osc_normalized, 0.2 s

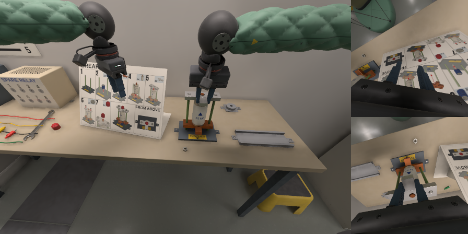R 530 -143 202, 21 -3 -98, 16 99 0, 27. L 597 164 213, 0 0 -100, 76 65 0, 42. Camera 145 -8 453, 76 -7 -64, -9 -100 0

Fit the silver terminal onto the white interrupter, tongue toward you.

[0.001, 0.000, -0.030, 0.000, 0.000, 0.000, 0.99, 0.000, 0.000, 0.000, 0.000, 0.000, 0.000, 0.24]
